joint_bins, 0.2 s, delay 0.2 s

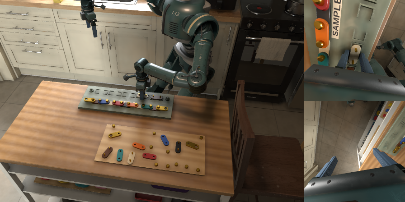R joints 112 33 -99 79 -73 97 -135, 525 -185 269, 0 0 -100, 0 100 0, 110. L joints 65 52 -79 115 -108 88 24, 398 210 31, 0 0 -100, -60 -80 0, 34. Torso joints 384. Base. Camera 838 1180 1043, -32 -63 -71, -89 46 0

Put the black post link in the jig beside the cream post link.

128 128 128 128 128 128 128 255 136 138 132 132 139 133 135 78 128 128 128 128
